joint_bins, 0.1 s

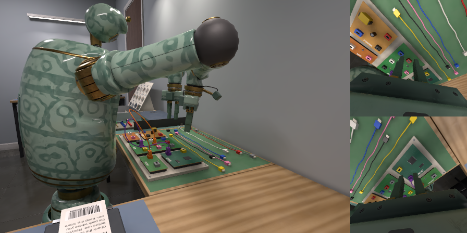R joints 125 52 -110 127 -100 94 77, 394 -192 937, -11 7 -99, -57 -82 0, 25. L joints 109 22 -93 106 -109 102 87, 432 32 934, -11 -8 -99, 57 -82 0, 25. Torso joints 235. Base. Camera 48 -824 1121, 41 89 -20, 91 -42 1

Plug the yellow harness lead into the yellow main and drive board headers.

129 125 124 128 113 131 148 58 131 127 122 131 117 131 146 58 128 128 128 128
